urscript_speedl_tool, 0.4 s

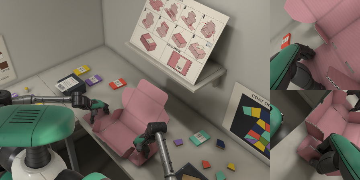R 48 1126 782, 22 96 -17, -73 28 62, 0, tips 16 37 124, 21 49 125, 2 48 124, -12 47 122, -28 84 111. L -181 1156 1041, 1 100 1, -71 1 -70, 85, tips 11 3 125, 21 -99 126, 3 -95 125, -12 -99 122, -27 -99 105. Base. Camera 1972, 0 68 74, 100 0 0

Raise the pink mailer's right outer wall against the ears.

speedl(in_tool([-0.007, 0.003, -0.063, 0.00, 0.00, 0.00]), a=5) # right
rq_move(255) # right
set_thumb([0.000, 0.000, 0.000]) # right
set_index([0.000, 0.000, 0.000]) # right
set_middle([0.000, 0.000, 0.000]) # right
set_ring([0.000, 0.000, 0.000]) # right
set_little([0.000, 0.000, 0.000]) # right
speedl(in_tool([0.000, 0.000, 0.000, 0.00, 0.00, 0.00]), a=5) # left
rq_move(23) # left
set_thumb([0.000, 0.000, 0.000]) # left
set_index([0.000, 0.000, 0.000]) # left
set_middle([0.000, 0.000, 0.000]) # left
set_ring([0.000, 0.000, 0.000]) # left
set_little([0.000, 0.000, 0.000]) # left
set_base([0.000, 0.000, 0.000])
